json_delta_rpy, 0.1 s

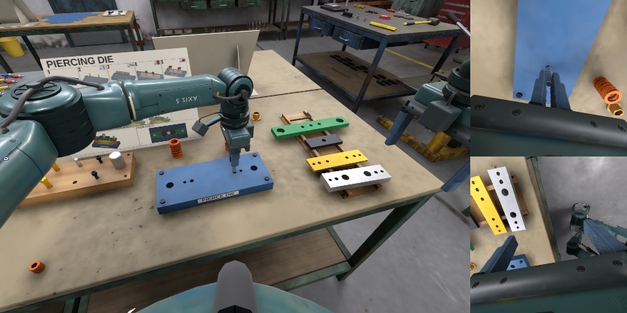R 388 -331 214, -1 0 -100, -97 -26 1, 110. L 527 3 79, 0 1 -100, 96 26 0, 8. Base. Head 0 43. Camera 112 0 479, 73 0 -68, 0 -100 0

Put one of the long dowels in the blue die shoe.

{"left": {"position": {"x": 0.1, "y": 0.2, "z": -4.6}, "grip": 0.00}}
